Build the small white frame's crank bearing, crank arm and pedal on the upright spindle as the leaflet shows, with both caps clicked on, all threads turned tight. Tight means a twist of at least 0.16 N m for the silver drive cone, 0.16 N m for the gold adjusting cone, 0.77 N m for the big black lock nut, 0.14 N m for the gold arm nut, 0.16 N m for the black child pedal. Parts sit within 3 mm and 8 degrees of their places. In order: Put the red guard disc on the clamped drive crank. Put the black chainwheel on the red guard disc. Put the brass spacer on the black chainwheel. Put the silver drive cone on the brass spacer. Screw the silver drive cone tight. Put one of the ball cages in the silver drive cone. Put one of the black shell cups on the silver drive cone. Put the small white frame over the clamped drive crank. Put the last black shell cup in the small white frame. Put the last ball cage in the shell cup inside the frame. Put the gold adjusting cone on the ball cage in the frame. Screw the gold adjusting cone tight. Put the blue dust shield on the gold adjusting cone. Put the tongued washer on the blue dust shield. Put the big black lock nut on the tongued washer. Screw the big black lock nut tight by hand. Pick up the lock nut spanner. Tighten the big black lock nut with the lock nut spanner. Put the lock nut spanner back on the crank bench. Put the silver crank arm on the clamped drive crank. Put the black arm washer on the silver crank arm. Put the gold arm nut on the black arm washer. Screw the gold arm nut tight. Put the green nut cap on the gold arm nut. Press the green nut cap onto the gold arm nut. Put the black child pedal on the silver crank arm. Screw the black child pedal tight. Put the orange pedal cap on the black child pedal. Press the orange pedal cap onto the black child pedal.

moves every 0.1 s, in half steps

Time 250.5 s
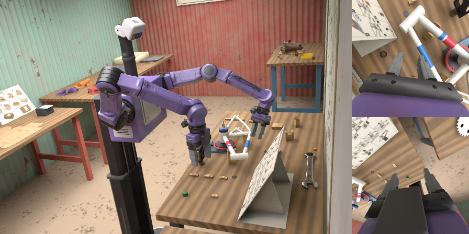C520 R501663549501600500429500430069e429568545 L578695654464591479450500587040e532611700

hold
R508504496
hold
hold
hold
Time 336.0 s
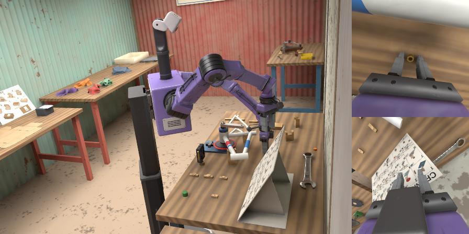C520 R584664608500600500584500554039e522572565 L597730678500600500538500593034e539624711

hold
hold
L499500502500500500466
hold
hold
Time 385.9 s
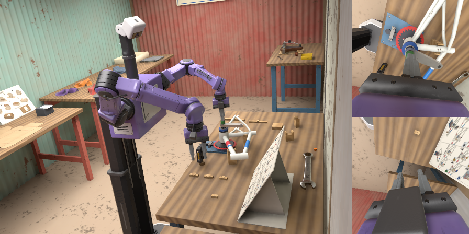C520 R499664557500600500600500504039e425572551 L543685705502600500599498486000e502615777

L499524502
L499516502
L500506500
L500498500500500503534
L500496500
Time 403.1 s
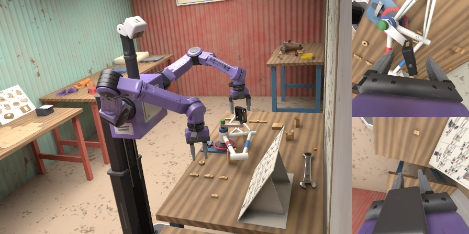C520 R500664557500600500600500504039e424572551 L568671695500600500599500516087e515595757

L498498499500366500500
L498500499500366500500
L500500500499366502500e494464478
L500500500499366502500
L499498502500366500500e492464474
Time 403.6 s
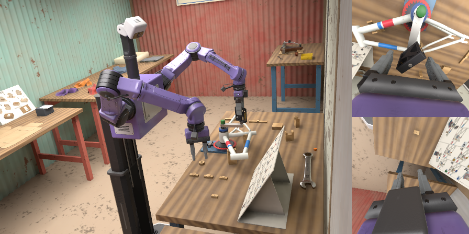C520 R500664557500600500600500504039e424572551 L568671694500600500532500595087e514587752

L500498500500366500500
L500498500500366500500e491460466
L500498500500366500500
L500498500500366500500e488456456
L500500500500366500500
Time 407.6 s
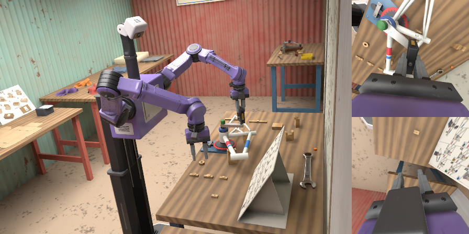C520 R500664557500600500600500504039e424572551 L568671694500600500600500502021e514590754

L498500506502636501500
L498500506500638500500
L499500504500638500500
L499500504500638500500e505534514
L499500504500636500500
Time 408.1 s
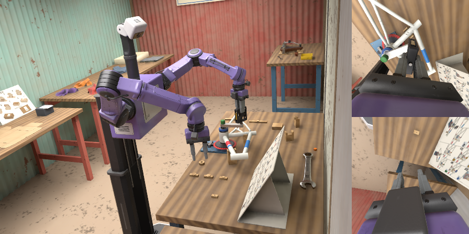C520 R500664557500600500600500504039e424572551 L568671694500600500546500411021e515598758

L499500504500636500500
L500500503500636500500
L500500503500636500500
L500500503500634500500e502524507
L500500503500630500500
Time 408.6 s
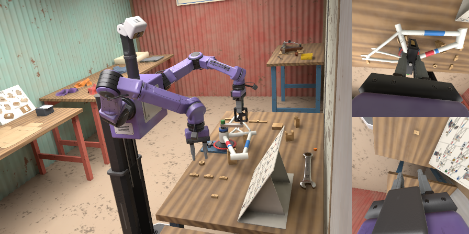C520 R500664557500600500600500504039e424572551 L568671695500600500443500418021e516603760

L499500502500612500500e502528507
L500500500500582500500
L500500500500550500500
L500500500500524500500
hold
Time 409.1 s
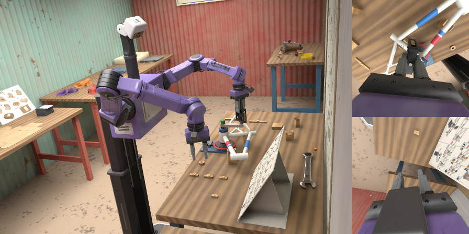C520 R500664557500600500600500504039e424572551 L568671695500600500410500456021e516607761

hold
hold
L500500500500500500540
L500500500500500500540
L500500500500500500540
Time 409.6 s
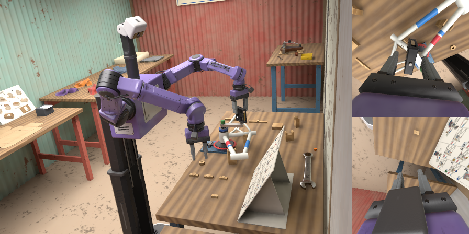C520 R500664557500600500600500504039e424572551 L568671695500600500410500456074e516607761

L500500500500500500526
hold
hold
L498498499500490500500
L498498499500476500500
L500500500500448500500
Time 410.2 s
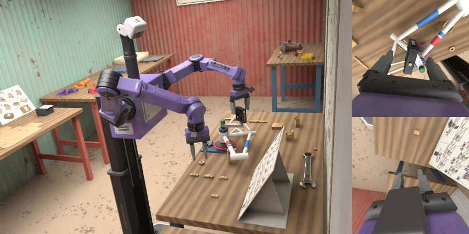C520 R500664557500600500600500504039e424572551 L568671695500600500413500450087e516607761

L500500500500414500500
L500500500500388500500
L500500500500374500500e497484498
L499500502500368500500
L499500502500366500500
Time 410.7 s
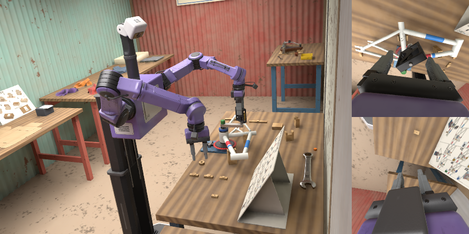C520 R500664557500600500600500504039e424572551 L568671695500600500481500402087e516603760

L500498500500366500500e499482494
L500500500500366500500
L500500500500366500500
L500500500500366500500
L498498499502366501500e497472488
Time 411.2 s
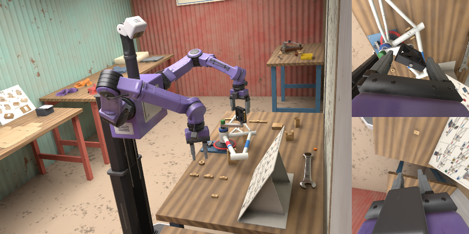C520 R500664557500600500600500504039e424572551 L568671695500600500577499437087e515598758

L498498499502366501500
L500500500500366500500e498474486
L500500500500366500500
L500500500500366500500e496468482
L500498500500366500500
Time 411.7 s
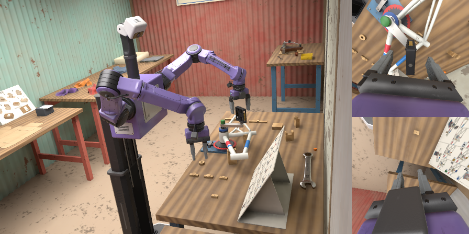C520 R500664557500600500600500504039e424572551 L568671695500600500592500539087e515591755

L500500500500366500500e493464477
L500500500500366500500
L500500500500366500500e493460470
L500498500500366500500
L498498499500366500500e491458463
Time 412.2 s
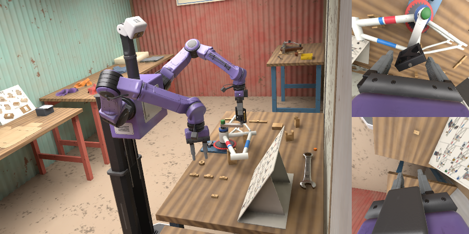C520 R500664557500600500600500504039e424572551 L568671695500600500509500600087e513581748

L499500502500366500500
L498500499500366500500
L500498500500366500500e487458447
L500498500500366500500
L500500500500366500500e485466443
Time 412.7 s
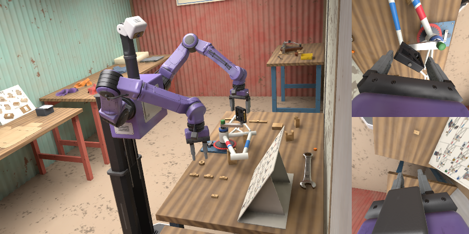C520 R500664557500600500600500504039e424572551 L568671694500600500416500554087e510571736

L500500500500368500500
L500500500500372500500e485474441
L500498500500392500500
L500500500500420500500e488484450
L500500500500452500500e488488456
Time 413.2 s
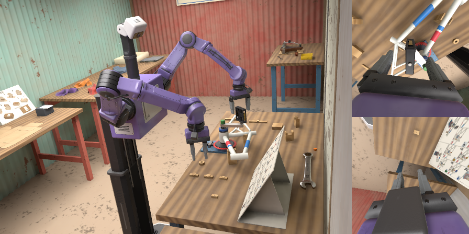C520 R500664557500600500600500504039e424572551 L568671694500600500406500465087e507565723

L500500500500478500500
L500500500500494500460
L500500500500500500460
L499500502500500500460
L500500500500500500460
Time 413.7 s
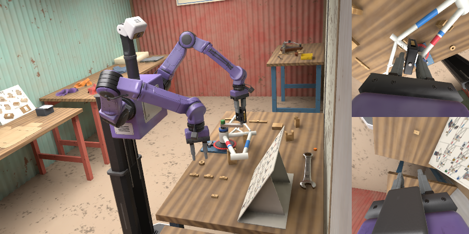C520 R500664557500600500600500504039e424572552 L568671695500600500411500455027e506565719

L500500500500500500473
hold
L500500500500510500500
L500500500500526500500
L500500500500554500500
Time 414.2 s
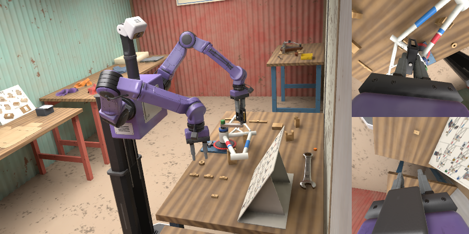C520 R500664557500600500600500504039e424572552 L568671695500600500406500465021e506565720

L500500500500586500500
L497500500500614500500e514518561
L497500500500628500500
L497500500500634500500
L497500500499636502500e516538565
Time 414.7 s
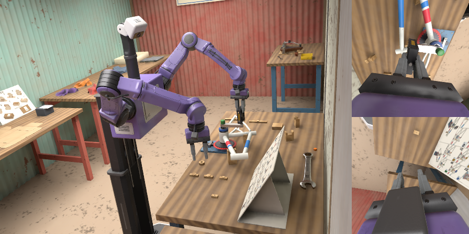C520 R500664557500600500600500504039e424572551 L568671695500600500416500555021e509569732

L497500500499636502500
L497500500499636502500e516546565
L497500500499636502500
L496500502499636502500e514548554
L496500502499636502500
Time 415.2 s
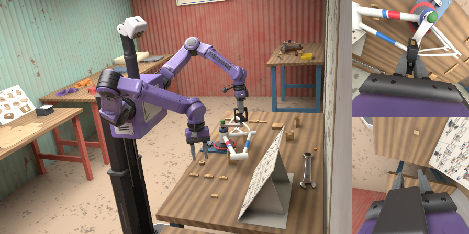C520 R500664557500600500600500504039e424572551 L568671694500600500511500599021e512579745

L496500502499636502500e510550543
L496500502500636500500
L496500502500636500500e509546532
L498500503502636501500
L498500503502636501500e508542526
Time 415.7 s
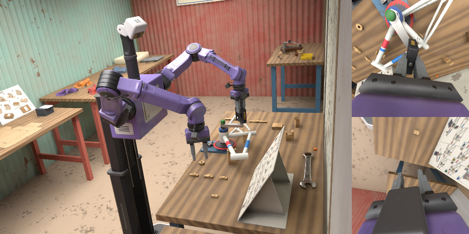C520 R500664557500600500600500504039e424572551 L568671694500600500589500546021e514589753

L498500503500636500500
L498500503500636500500
L498500503500636500500
L498500503500636500500e505534514
L498500503500636500500
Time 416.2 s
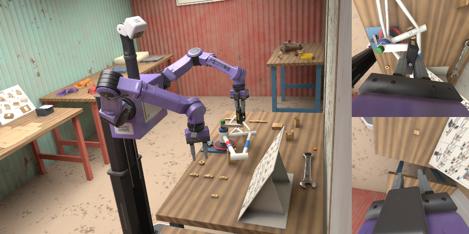C520 R500664557500600500600500504039e424572551 L568671694500600500581500442021e515597758

L499500504500636500500
L499500502500636500500
L499500502500636500500e504524505
L499500502500636500500
L499500502500636500500
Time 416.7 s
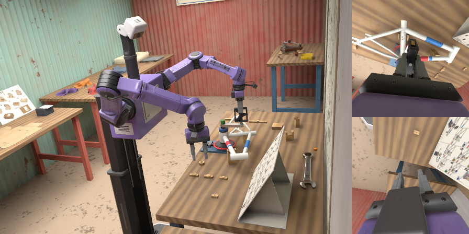C520 R500664557500600500600500504039e424572551 L568671695500600500475500403021e516603760

L499500502500634500500
L500500500500630500500e504524505
L500500500500612500500
L500500500500584500500
L498500499500550500500
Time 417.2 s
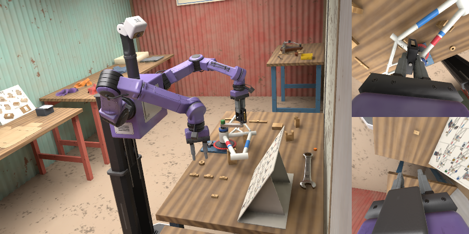C520 R500664557500600500600500504039e425572551 L568671695500600500409500458021e516607761

L498500499500524500500
hold
hold
hold
L498500499500500500540
L498500499500500500540
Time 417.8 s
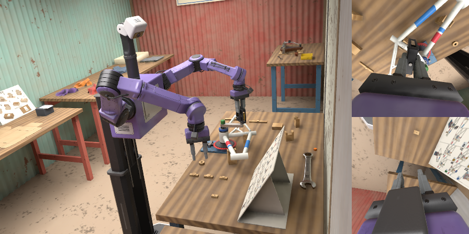C520 R500664557500600500600500504039e425572551 L568671695500600500407500464026e517607761

L500500500500500500540
L500500500500500500530
hold
hold
L500498500500490500500
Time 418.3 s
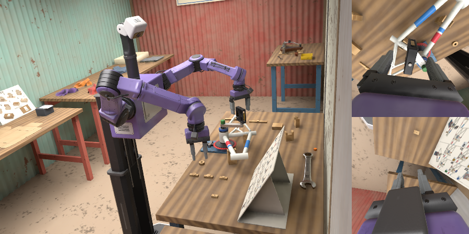C520 R500664557500600500600500504039e424572551 L568671695500600500407500464087e517607761

L500498500500476500500
L500498500500448500500
L500500500500414500500
L500500500500388500500
L500500500500374500500
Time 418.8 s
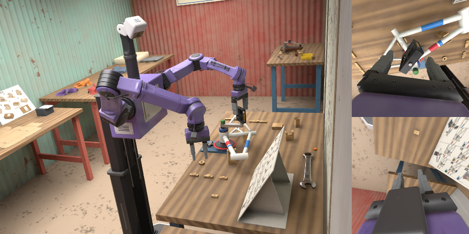C520 R500664557500600500600500504039e424572551 L568671695500600500435500424087e516605760

L500500500500368500500e497486498
L499500502500366500500
L499500502500366500500
L500498500500366500500
L500500500500366500500e500478490
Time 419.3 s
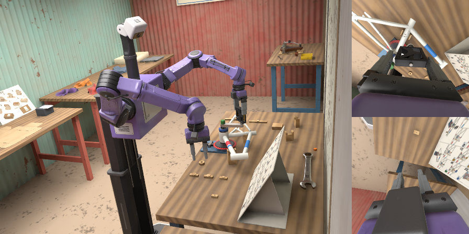C520 R500664557500600500600500504039e424572552 L568671695500600499536499407087e516600759

L498500499502366501500
L498500499502366501500
L500500500500366500500e497472488
L500498500500366500500
L499500502500366500500e497472485
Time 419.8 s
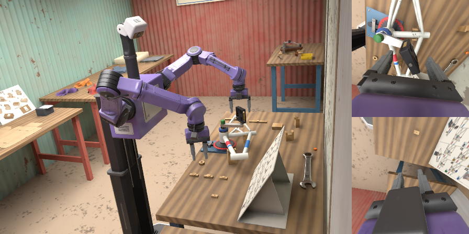C520 R500664557500600500600500504039e424572551 L568671695500600500597500477087e515594756

L500498500500366500500
L500500500500366500500e494464478
L500498500500366500500
L500500500502366501500e493462472
L500500500502366501500
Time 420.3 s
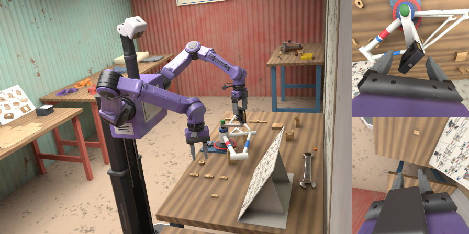C520 R500664557500600500600500504039e424572551 L568671695500600500557500582087e513585751

L500500500500366500500
L500498500500366500500e489456461
L499498502500366500500
L499500502500366500500e488460456
L500500500500366500500
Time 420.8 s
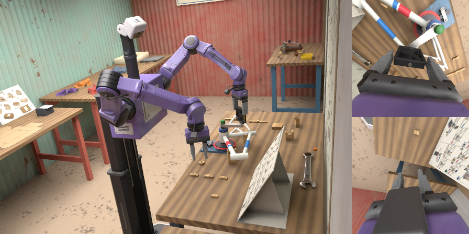C520 R500664557500600500600500504039e424572551 L568671695499600500454500589087e511575741

L498500499500366500500e487464445
L500498500500366500500
L500498500500368500500e485470441
L500500500500372500500
L500500500501392498500
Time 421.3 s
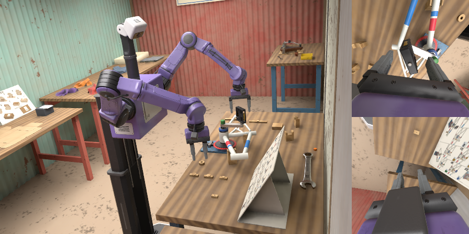C520 R500664557500600500600500504039e424572551 L568671695499600499400499502087e508567727

L500500500501420498500e490486460
L500500500500452500500
L500500500
L500500500500494500460
L500500500500500500460
